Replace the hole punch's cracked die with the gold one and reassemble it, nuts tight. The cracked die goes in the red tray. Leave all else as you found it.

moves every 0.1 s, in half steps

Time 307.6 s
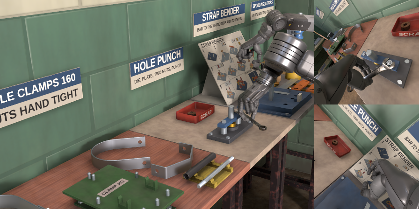C519 R600599673500600500408500538013t517527606i517567608m506544574r491540566l479539559e697563688 L581629588502600500594498533012t515472625i523446624m506445624r490457556l478458551e591555523

L487496494502506501500i499506498
L484496492502512501500t501476492
L485496493502510501500
hold
Lt501477492i499505498m500502499
Lt501477493m500501499
L492496495
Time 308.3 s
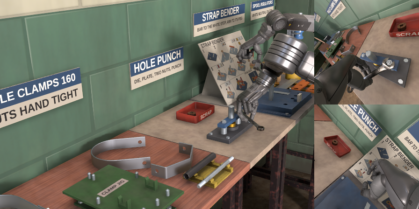C519 R600599673500600500408500538013t517527606i517567608m506544574r491540566l479539559e697563688 L580629588502600501596498527012t515472625i524446624m506445624r490457556l478458551e590555520

L489496495500500500500
L484496495501502498500t501476492
L484496495501504498500m500502500
L487496494t502475492
Lt502474491
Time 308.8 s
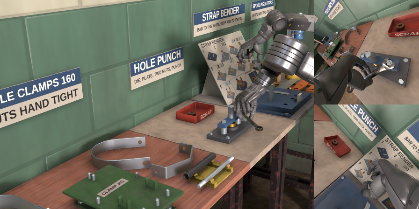C519 R600599673500600500408500538013t517527606i517567608m506544574r491540566l479539559e697563688 L579629588504600501597496524012t515473625i523446624m506445624r490457556l478458551e589555519

hold
Lt502475492m500501499
Lt502476493i499504499
L486496496500504500500t502477493
L484496495500508500500
L484496495i499503498m500500501
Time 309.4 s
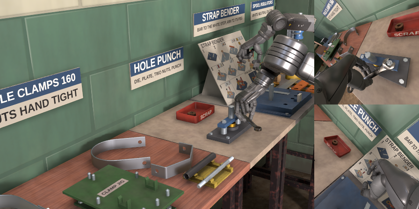C519 R600599673500600500408500538013t517527606i517567608m506544574r491540566l479539559e697563688 L579629588504600500598496521012t515473625i523447624m506445624r490457556l478458551e589556518

Lt502477493
Lt501478493m500499500
L491496496501498503500i499502499m500504497
Lt502477493i499503499
Lt502473490i499505498m499505497
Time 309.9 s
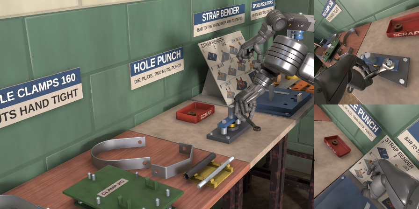C519 R600599673500600500408500538013t517527606i517567608m506544574r491540566l479539559e697563688 L578629588504600501598496520012t515473625i522446623m507446623r490457556l478458551e589556517

L493496496499498504500t502474492i500504499m499503499
L501496496499500509500t502476493i500503499m499502499
L505496496500500512500t502478493i500502499m500501499
L508498498498500513500t502480494m500502499
L510498499498496511500e510490525
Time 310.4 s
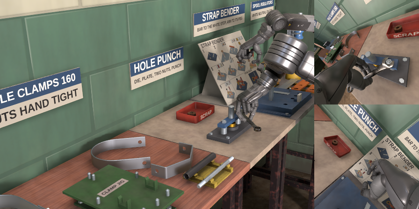C519 R600599673500600500408500538013t517527606i517567608m506544574r491540566l479539559e697563688 L580629588496600499598504519012t516470624i524443624m506443624r490457556l478458551e590554519

L510496499498492506500t501483495e509490523
L509496497499490502500t500485495e506494516
L509498494t500486496
L507498490
L507496485
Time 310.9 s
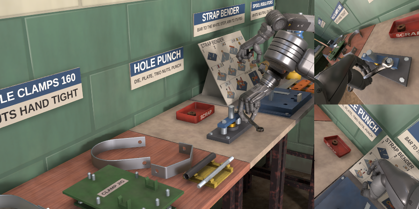C519 R600599673500600500408500538013t517527606i517567608m506544574r491540566l479539559e697563688 L581629587495600498597505524012t515469624i524442625m506442625r490457556l478458551e591553522

L508498484
L510498485
L510498485
L511496483t501487496
L513496487500492500500
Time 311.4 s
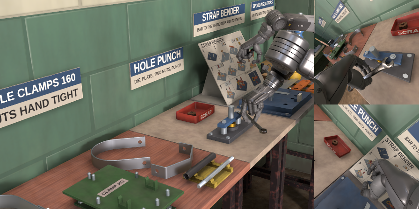C519 R600599673500600500408500538013t517527606i517567608m506544574r491540566l479539559e697563688 L583629583495600498597505524012t515469624i524442625m506442625r490457556l478458551e591553519

L522496495500478500500
L531498508500468500500
L533498515500464500500
L531498515500462500500e515500555
L530498517500462500500e516500553
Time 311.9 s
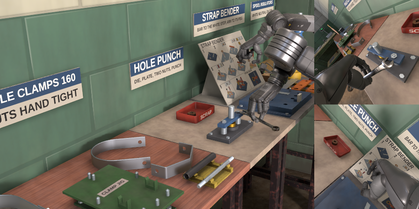C519 R600599673500600500408500538013t517527606i517567608m506544574r491540566l479539559e697563688 L590629585495600497588505548012t515469624i524442625m506442625r490457556l478458551e593552529

L529498519500462500500e516504553
L527498520501464498500e520502554
L525498521501464498500e522500550
L524496522500462500500e517508547
L521498526500462500500e505528544
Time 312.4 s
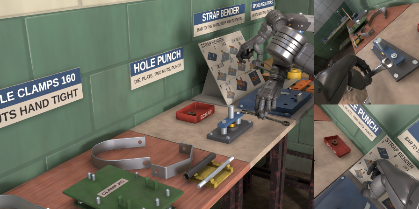C519 R600599673500600500408500538013t517527606i517567608m506544574r491540566l479539559e697563688 L597629592497600496565505576012t515469624i524442625m506442625r490457556l478458551e598553542

L519498526500464500500e495544540
L518498528500464500500e495548537
L516498527500464500500
L515498529500464500500e530500546
L514498530500462500500e555466548
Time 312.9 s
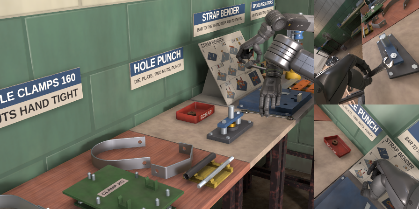C519 R600599673500600500408500538013t517527606i517567608m506544574r491540566l479539559e697563688 L600629599498600495541506591012t515469624i524442625m506442625r490457556l478458551e600561552

L506496523502470501500e550466540
L500496512e523488520
L496496499e499504502
L496498495e496506499
Lt502487496m500506497
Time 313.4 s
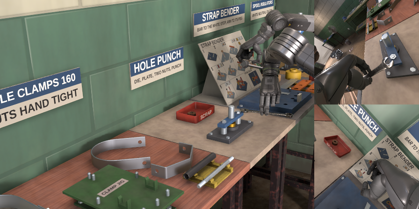C519 R600599673500600500408500538013t517527606i517567608m506544574r491540566l479539559e697563688 L600629602499600495528505596012t515469624i524442625m506442625r490457556l478458551e605557556

hold
hold
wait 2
L499498497
hold
hold
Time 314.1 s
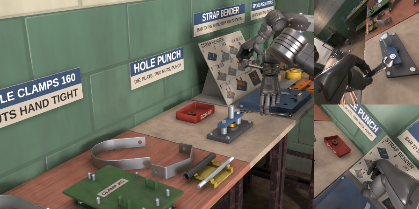C519 R600599673500600500408500538013t517527606i517567608m506544574r491540566l479539559e697563688 L600629602499600495528505596012t516469624i524442625m506443625r490457556l478458551e605557556

hold
L497496498500502500500
L494496498499506502500e493512500
L491498499e491518503
L494498498497502501500e489518498
L495498497501500498500e489514498
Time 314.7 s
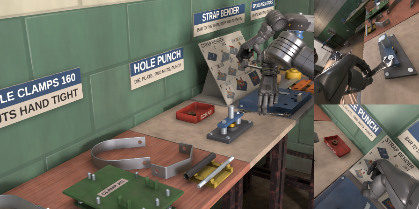C519 R600599673500600500408500538013t517527606i517567608m506544574r491540566l479539559e697563688 L599629602498600494531506595012t517469624i524442625m506443624r490457556l478458551e603559556

L496496495504500498500e485514493
L495498497506500499500e485514490
L492498497e487516494
L492498497e490518501
L492498497499500502500e495514504
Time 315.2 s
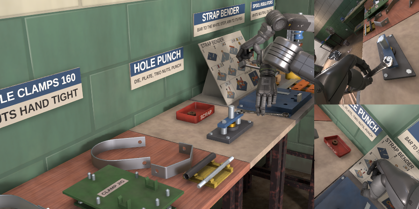C519 R600599673500600500408500538013t517527606i517567608m506544574r491540566l479539559e697563688 L597629602499600496531504595012t517469624i524442625m506443624r490457556l478458551e600563554

L492496497e497512508
L494496498499500502500e496512502
L495498497e497512505
Lt500488497i498507498e502500504
hold
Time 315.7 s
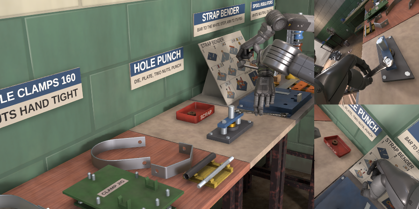C519 R600599673500600500408500538013t517527606i517567608m506544574r491540566l479539559e697563688 L595629602498600495531505595012t516470624i523442625m506443624r490457556l478458551e599565554

hold
hold
hold
L499496490504504498500t500484495i499508497m499506497
L498496482508506498500t501477492i498513495m499510495e479506474
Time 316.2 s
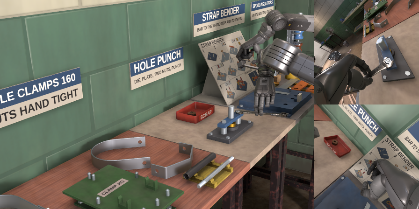C519 R600599673500600500408500538013t517527606i517567608m506544574r491540566l479539559e697563688 L595629602499600497532504595012t516470624i523443625m506443624r490457556l478458551e599564553

L495496478511508498500t502474490i498514494m499511494e472510465
L494498480509506497500e476510468
L495498482t502472489i498511495e485506479
Lt502470489i498509496m500507497
L499498487500500500500
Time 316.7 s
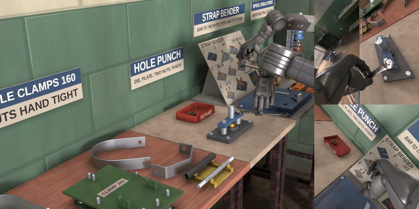C519 R600599674500600500408500538013t517527606i517567608m506544574r491540566l479539559e697563688 L595629600501600503536497593011t516473625i522446623m506447623r490457556l478458551e594566547

hold
L498496489i499508497m500505498
L496496488t501472490i499507497m500504498
L495496485500502500500t501473491i500506498
L495496482t501474492i500505498m500503499
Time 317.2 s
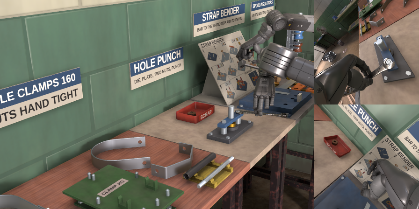C519 R600599674500600500408500538013t517527606i517567608m506544574r491540566l479539559e697563688 L594629600501600504537496593011t516473625i522447624m506447623r490457556l478458551e594566546

L495496485500502500500t501475492m500502499
Lt501476492i499504498
Lt501477493m499501499
Lt501478494i499503499
Lt501476493
L495498485499504502500t501474492i499504498m500502499
L493498481499510502500e502488494
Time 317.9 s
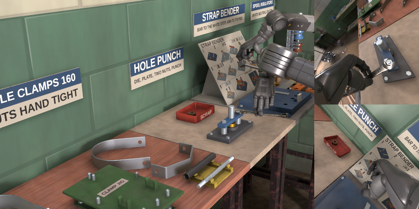C519 R600599673500600500408500538013t517527606i517567608m506544574r491540566l479539559e697563688 L594629599502600504538495592012t516474625i523447624m506447623r490457556l478458551e593566545

Le503486495
Lt501472491i499504498m500502499
L496498488497500501500t501471490i499505498m500503499
Lt501470490
hold
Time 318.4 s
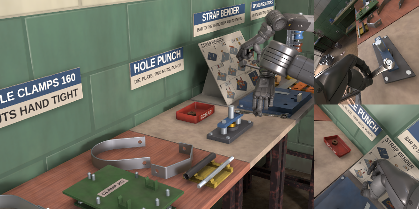C519 R600599673500600500408500538013t517527606i517567608m506544574r491540566l479539559e697563688 L594629598502600504543496590012t515474625i522447623m506447623r490457556l478458551e593564544

L494496487499502502500
L494496484499506502500t501471490m500502499e504488498
L494496484499506502500t501472490e504484493
Lt501472491i500504499m500501500e502492497
L494498487497500501500t501473491
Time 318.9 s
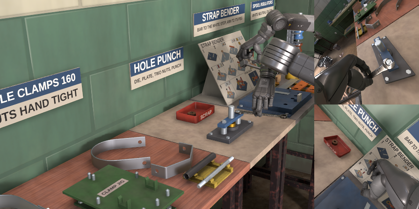C519 R600599673500600500408500538013t517527606i517567608m506544574r491540566l479539559e697563688 L594629598501600504546495589012t515474625i522447623m506447623r490457556l478458551e594562543

hold
Lt501474492i499503499
L496498488t500477493i499502499m500499500
L499498494493498503500t500478493i500501499
L504498501490498505500t500479494e509514530
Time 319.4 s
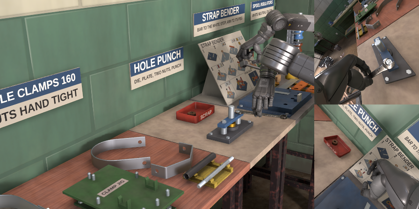C519 R600599673500600500408500538013t517527606i517567608m506544574r491540566l479539559e697563688 L594629598501600502546498589012t515473625i523446624m506446624r490457556l478458551e594562544

L507496504487498506500
L506496506490498505500
L506498506492494505500t500482495i499504499
L506498506496490502500t500484495
L508498503
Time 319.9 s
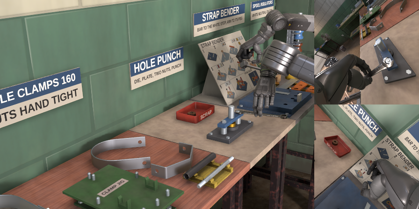C519 R600599673500600500407500538013t517527606i517567608m506544574r491540566l479539559e697563688 L595629600498600495541506591012t516469624i524442625m507442625r490457556l478458551e597564551

L510498499t500486496
L514498497m499505498
L517498496
L518496495
L518496495
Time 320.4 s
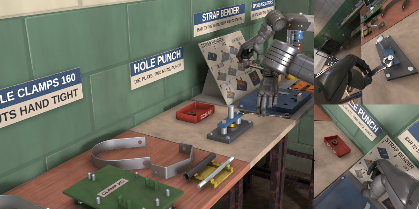C519 R600599673500600500408500538013t517527606i517567608m506544574r491540566l479539559e697563688 L598629600498600495541506591012t516469624i524441625m506442625r490457556l478458551e597564552

L518496495
L517496496e510488507
L511490502500504500500e512486508
L503480507500508500500e512486508
L496478514501512498500
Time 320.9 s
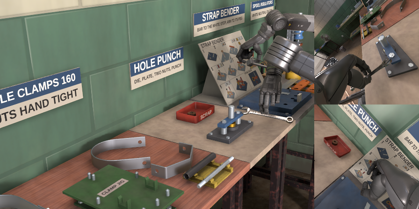C519 R600598673500600500408500538013t517527606i517567608m506544574r491540566l479539559e697563688 L600627601498600495544506589000t515460622i523446624m506445624r490457556l478458551e599562552

L493486522501518498500t501492498m500504498
L491494528500524500500t501497499m500502499e507512519
L492498535501528503500t499507503i501495502m501496502r500503510l501503508e506518520
L490498541502534501500t500506502i501497501m500497501e509514523
L487498546502538501500t499506503i501496501m500496502r500502507l500502506e506520520
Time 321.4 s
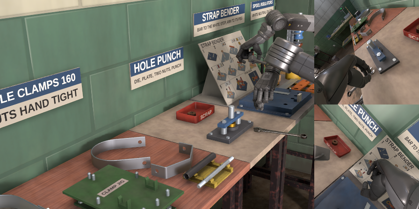C519 R600599673500600500408500538013t517527606i517567608m506544574r491540566l479539559e697563688 L598626609497600496561505579002t515461623i523444625m506444624r490460563l479461557e601564556

L487498549500540500500t500503501m500498501r500500502l500500502e506522520
L487498549500540500500r500500501e507518519
Re500500500 L486496551502542501500e505520518
L486498548502540501500e505518515
L490500530502526501500e500516507
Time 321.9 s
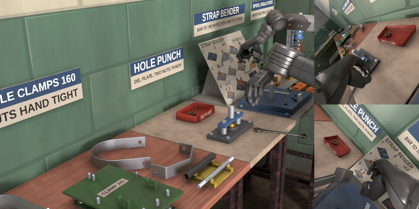C519 R600599673500600500408500538013t517527606i517567608m506544574r491540566l479539559e697563688 L594626622496600497585505552007t515464624i524442625m506442625r490460566l479461559e602569560

Le503504507
L501498498
hold
hold
L499498497
R497496498 L497498498 B498499500
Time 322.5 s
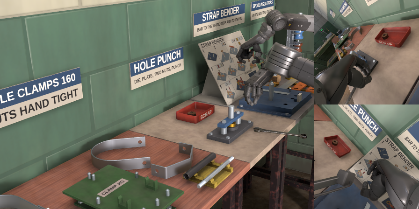C519 R600599673500600500408500538013t517527606i517567608m506544574r491540566l479539559e697563688 L594626624495600497587505549007t515464624i524442625m506442625r490460566l479461559e602569561

R489496498 L489498498 B496499500
R485496497 L487498498 B493498500
R482496498 L482496498 B490497500
R478496497 L478496497 B488496500
R474496500 L474496500 B486495500
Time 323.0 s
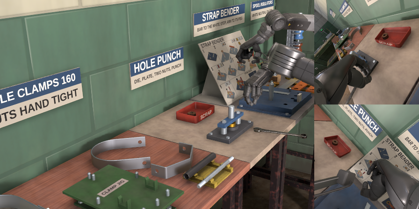C519 R600599673500600500407500538013t517527606i517567608m506544574r491540566l479539559e697562687 L593626623495600497587505549007t515464624i524442625m506442625r490460566l479461559e606569560

R469498499 L469498499 B485495500
R469498499 L469498499 B485495500
R469496499 L469498499 B486495500
R472496499 L471498498 B487495500
R477498499 L474498500 B488496500
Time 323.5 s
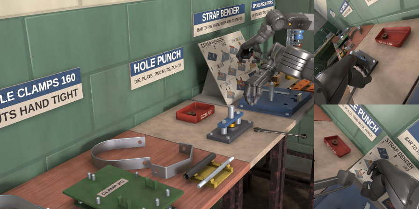C519 R600598673500600500408500538013t517527606i517567608m506544574r491540566l479539559e698560685 L594626624496600497587505549007t515464624i524442625m506442625r490460566l479461559e612571559

R479498499 L478498500 B489497500
R483498496 L485498497 B492497500
R489496498 L491498496 B495498500
hold
hold
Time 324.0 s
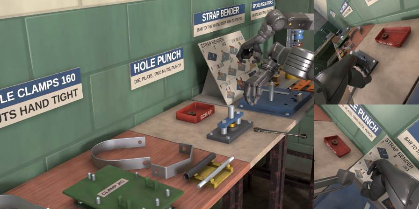C519 R600598673500600500408500538013t517527606i517567608m506544574r491540566l479539559e699560683 L594626623495600497587505549007t515464624i524442625m506442625r490460566l479461559e616571558

R501498496
hold
hold
hold
hold
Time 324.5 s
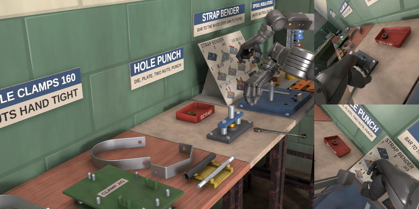C519 R600599673500600500408500538013t517527606i517567608m506544574r491540566l479539559e699560684 L593626624495600497587505549007t515464624i524442625m506442625r490460566l479461559e616571558

hold
Li500499501
Lt500508502i500489503m499505495
Lt500521503i497473503m499515479
Lt500537501i495464500m500516462
Lt500539497i492468497m501507459
Li495477495m501501473
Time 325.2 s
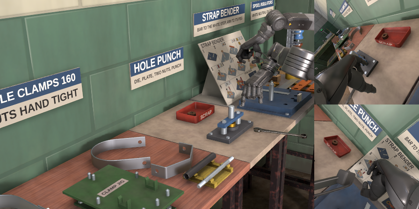C519 R600599673500600500408500538013t517527606i517567608m506544574r491540566l479539559e699560684 L593626624495600497587505549058t515503625i518402626m506458582r490460566l479461559e616571558

Lt500515497i496489497
Lm500499495
Li499497499
Lt500498501i499500500
L502498494500498500500t500489501i499506501
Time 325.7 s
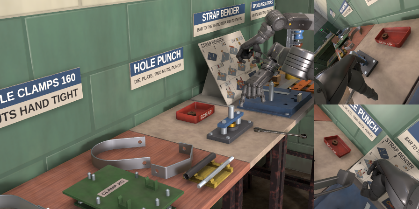C519 R600599673500600500408500538013t517527606i517567608m506544574r491540566l479539559e699560684 L593626624495600497587505549071t515511623i515395624m506456574r490460566l479461559e616571558

L504498491500496500500t500485501i499511501e496512499
L508500484500494500500i500512501e492514497
L509500479500492500500i500513494e490514493
L512498474500488500500i500513488e491510492
L515502469500484500500t500500497i501512483
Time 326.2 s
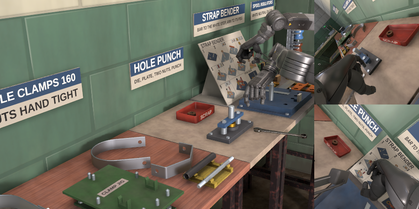C519 R600599673500600500408500538013t517527606i517567608m506544574r491540566l479539559e699560684 L595626620496600497584505554045t515496625i515416620m506456574r490460566l479461559e614574556

L517502463500482500500t500496494i501510488
L518504457500480500500t501490486i502510494e489496483
L521502454499476502500t501489484i502510499e495482485
L524502449499474502500t501490487i501505499e498472484
L526502445500472500500t500490494i500504500e497470479
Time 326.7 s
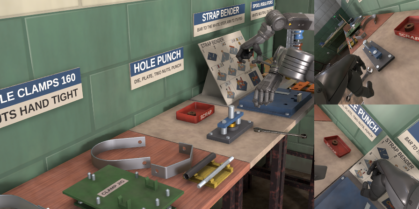C519 R600599673500600500408500538013t517527606i517567608m506544574r491540566l479539559e699560684 L600627608495600496571506570024t516483607i517431608m506456574r490460566l479461559e611571552

L525504443500470500500t501490498e495474478
L525504443498470499500t499500500i500503500m500500499e496478481
L523506446498472499500t500500499i501505498m500500497r500500498l500499498e493486481
L523502450498476499500t500499500i500500499m500500501r500500501l500500501e491490480
L522504455498478499500t501496500i500499500m500500501r500500501l500500501e490494482
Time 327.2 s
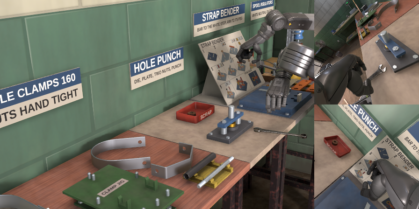C519 R600599673500600500408500538013t517527606i517567608m506544574r491540566l479539559e699560684 L606629595496600495552507585016t516477606i518434607m506457573r490460565l478461559e610566546

Re500500500 L518512462498482499500e496492488
L514526468500484500500t500499499i500502500r500500499l501500499e497498493
L510538478500490500500t501499500i500499501r499500500l501500500e496510499
L505540489500494500500r499500500
L503536495t500499500r500500501
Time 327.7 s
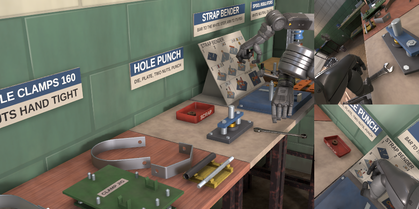C519 R600599673500600500408500538013t517527606i517567608m506544574r491540566l479539559e699560684 L609637590497600494543507590015t518474606i517432608m506457574r489460566l479461560e608566544

L501526498e494524506
L501514498e494518501
L502506497e496514502
hold
hold
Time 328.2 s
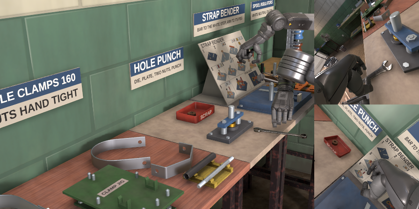C519 R600599673500600500408500538013t517527606i517567608m506544574r491540566l479539559e699560684 L609640590497600494543507590014t517474606i517432608m506457574r490460566l479461560e607570544

hold
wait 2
L501508498e504496505
L499520497e508492510
L499524497e510492514
L501520498500498500500e508494510
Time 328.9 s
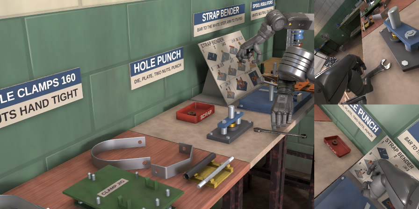C519 R600598673500600500408500538013t517527606i517567608m506544574r491540566l479539559e699560683 L609643590497600494543507590014t517474606i517432608m506457574r490460566l479461560e608569546

L502518497e505500508
L501516496e503502507
L501512498e505500508
L502512497e505500508
hold
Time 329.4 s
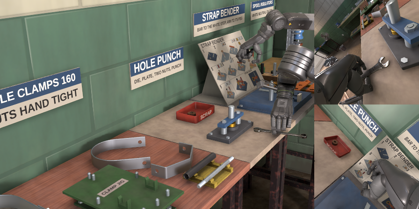C519 R600598673500600500408500538013t517527606i517567608m506544574r491540566l479539559e699560683 L609648590497600494543507590014t517473605i517432608m506457574r490460566l479461560e610568548

hold
Lt500501501
L499502497t500496501i500505500
hold
Li501506500
Li501506500
